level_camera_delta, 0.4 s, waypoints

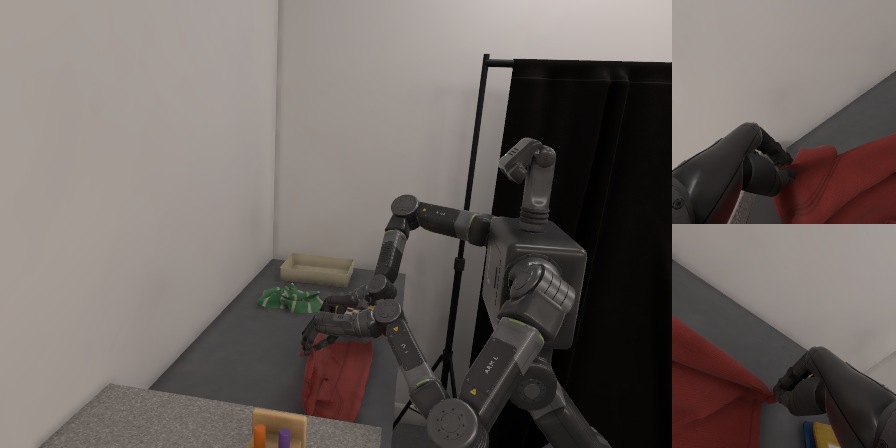R 9 693 1370, -33 93 13, -87 -36 34, 0, tips 12 42 124, 21 48 125, 5 51 127, -13 47 121, -28 49 109. L -31 600 1057, -53 84 8, 83 54 -14, 0, tips 16 -37 125, 23 -51 126, 7 -49 126, -13 -47 122, -28 -49 109. Base. Camera 760, 1 26 97, 100 -6 0

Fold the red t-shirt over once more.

R485508498500499499501t507535481i498479489m500486492r500500500l500500500 L471513507500500498501t504463480i495522489m498512493r500499500l500500500 B500500500
